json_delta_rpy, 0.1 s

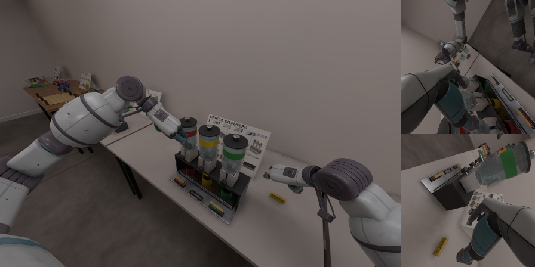R 656 -141 193, 46 -21 -86, 30 95 -7, 59, tips 22 4 154, 21 112 155, 9 54 93. L 570 293 351, 42 -12 -90, 26 97 -1, 60, tips 21 -3 153, 21 -112 155, 9 -54 92. Base. Camera 194 35 688, 76 33 -56, 39 -92 0

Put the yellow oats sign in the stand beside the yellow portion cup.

{"right": {"position": {"x": 11.4, "y": -7.8, "z": -16.7}, "rotation": {"roll": 1.3, "pitch": 1.3, "yaw": 0.0}}, "left": {"position": {"x": 0.9, "y": 2.9, "z": 3.4}, "grip": 0.51}}
